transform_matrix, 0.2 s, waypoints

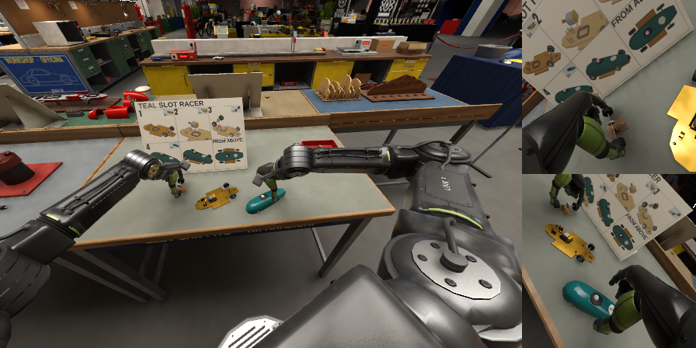R 437 -265 64, -1 0 -100, 100 5 -1, 49, tips 15 3 125, 15 90 125, 6 43 74, -10 40 66, -21 39 60. L 652 1 32, 1 2 -100, -92 39 0, 51, tips 15 -2 125, 15 -93 126, 7 -44 69, -10 -40 61, -21 -40 55. Base. Head -30 43. Camera 95 -44 528, 63 -37 -69, -50 -86 0
right matrix: -0.051 0.999 -0.011 0.437 0.999 0.051 -0.002 -0.265 -0.002 -0.011 -1.000 0.064; gripper: 0.049; thumb: 0.015 0.003 0.125; index: 0.015 0.090 0.125; middle: 0.006 0.043 0.074; ring: -0.010 0.040 0.066; little: -0.021 0.039 0.060
left matrix: -0.393 -0.919 0.007 0.652 -0.919 0.393 0.017 0.001 -0.019 0.000 -1.000 0.032; gripper: 0.051; thumb: 0.015 -0.002 0.125; index: 0.015 -0.093 0.126; middle: 0.007 -0.044 0.069; ring: -0.010 -0.040 0.061; little: -0.021 -0.040 0.055
base: 0.000 0.000 0.000
head: -0.528 0.756

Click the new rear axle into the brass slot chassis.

right matrix: -0.051 0.999 -0.010 0.436 0.999 0.051 -0.002 -0.265 -0.002 -0.010 -1.000 0.064; thumb: 0.015 0.002 0.124; middle: 0.006 0.044 0.074; ring: -0.010 0.040 0.065; little: -0.021 0.039 0.059
left matrix: -0.353 -0.936 0.013 0.634 -0.936 0.353 0.014 -0.009 -0.018 -0.007 -1.000 0.064; gripper: 0.036; thumb: 0.017 -0.035 0.122; index: 0.017 -0.062 0.125; middle: 0.007 -0.043 0.067; ring: -0.010 -0.040 0.059; little: -0.021 -0.040 0.054
